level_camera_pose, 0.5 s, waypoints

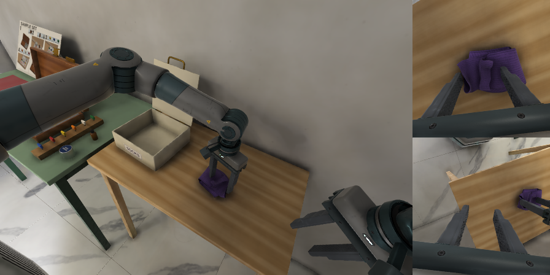R 251 423 170, -18 94 29, -54 -35 77, 49. L 98 579 415, 0 100 0, -68 0 73, 76. Base. Camera 1405, 5 67 74, 100 -8 0
R563606292482594529446465577049 L524645354500600500432500573076 B500500500

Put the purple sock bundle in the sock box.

L540642337500600500431500572080
